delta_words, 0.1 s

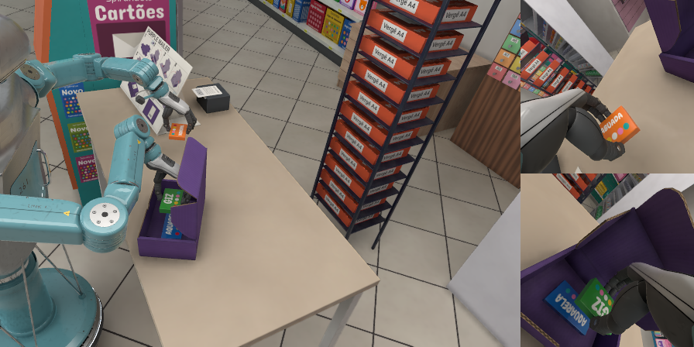R -153 777 781, 0 97 -24, 100 0 0, 50, tips 14 13 124, 20 78 125, 4 79 125. L -190 769 1111, 0 100 1, -100 0 -4, 50, tips 15 -14 124, 21 -79 125, 4 -80 125. Base. Camera 897, 8 64 76, 99 -13 0

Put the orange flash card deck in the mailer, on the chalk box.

R right 1 down 5 tipaway 0 close 15t501514498i500492499m500495499 L right 0 close 15t501486498i499509499m500505499 B500500500
